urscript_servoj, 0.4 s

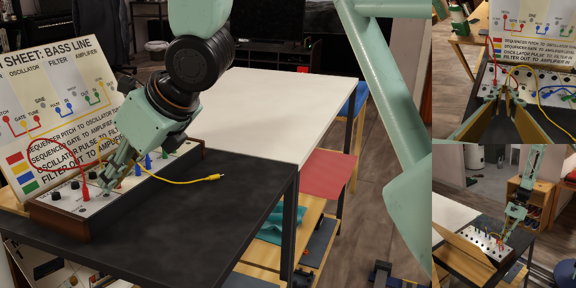R joints -41 43 127 -56 -34 13, 499 610 912, 4 64 -77, 100 -6 0, 10. Torso joints 155. Camera -61 94 1298, 82 42 -40, 45 -90 -2
servoj([-0.7118, 0.7512, 2.2163, -0.9810, -0.5865, 0.2330])
rq_move(240)
set_torso([0.155])

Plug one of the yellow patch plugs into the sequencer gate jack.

servoj([-0.7130, 0.7680, 2.2162, -0.9564, -0.5941, 0.2061])
rq_move(255)
